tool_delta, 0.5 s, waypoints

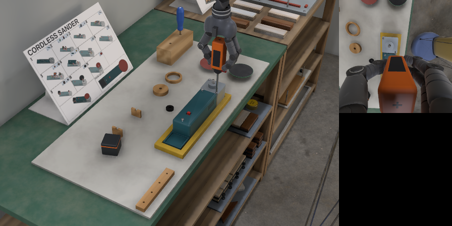R 163 941 1432, 1 100 0, 87 -1 -49, 35, tips 0 -28 176, 15 29 177, -15 30 177. Base. Camera 1158, 0 63 77, 100 0 0

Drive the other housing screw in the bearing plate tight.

R501501507500500502485t500534485i500472490m500472491
